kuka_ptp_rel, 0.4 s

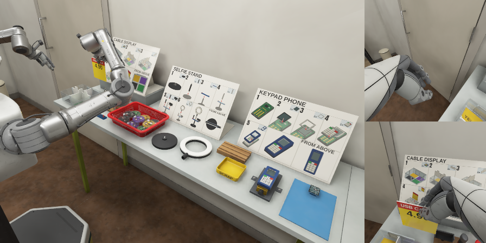R joints 92 29 -39 81 -122 82 -103, 668 132 258, 11 54 -83, 99 -5 9, 0, tips 17 42 134, 25 56 135, 7 57 135, -11 47 60. L joints 137 107 -114 122 -106 82 -68, 518 421 189, 45 -22 -87, -43 -90 0, 15, tips 16 -35 134, 26 -66 136, 7 -66 135, -11 -43 71. Torso joints 535. Base. Camera -168 -1055 705, 70 49 -52, 59 -80 5

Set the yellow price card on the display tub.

R: PTP_REL {A1 -0.92, A2 -6.19, A3 -3.30, A4 -2.12, A5 -5.21, A6 -2.79, A7 3.55}
L: PTP_REL {A1 0.44, A2 2.35, A3 0.43, A4 -1.11, A5 0.76, A6 -0.78, A7 -4.71}
SET_torso({t1 -1.5})
